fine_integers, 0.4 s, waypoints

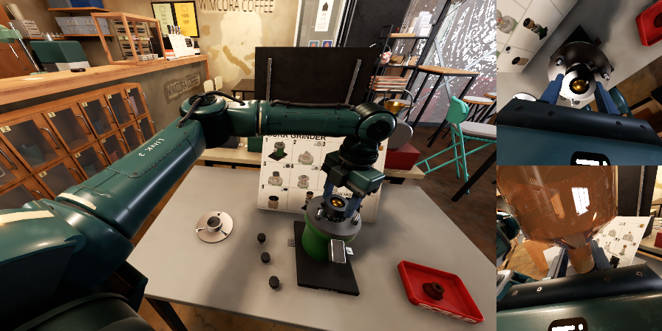R 478 -301 313, 17 98 1, 98 -17 0, 42. L 486 -4 198, 0 0 -100, -59 -81 0, 57. Base. Head 29 35. Camera 107 42 526, 72 39 -57, 48 -88 0
47820,-30066,31263,-13307,-11199,-13434,4171,48604,-406,19787,29860,-9752,77,5692,0,0,0,5008,6059

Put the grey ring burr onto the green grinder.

47797,-30057,31322,-13296,-11194,-13444,3182,48580,-449,18858,29815,-9804,22,4768,1,4,1,4993,6048
